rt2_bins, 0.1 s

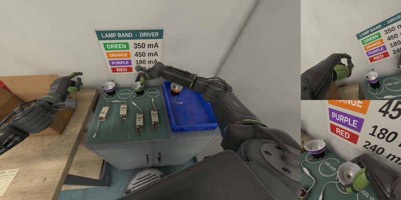R 645 -131 980, 2 42 -91, 100 -2 1, 73, tips 15 6 124, 21 98 126, 3 89 125, -12 91 121, -28 92 108. L 549 160 1127, 63 -32 -71, -75 0 -67, 0, tips 33 -78 95, 29 -110 122, 5 -40 64, -10 -38 59, -22 -37 54. Base. Head -20 48. Camera 99 -26 1444, 63 -22 -75, -34 -94 0

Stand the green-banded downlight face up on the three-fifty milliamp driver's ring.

0 128 128 128 128 128 128 101 128 128 128 128 128 128 128 128 128 128 128 128 128 128 128 128 128 128 128 128 128 255 128 128 128 128 128 128 128 128 128 128 128 128 128 128 128 128 128 128 128 128
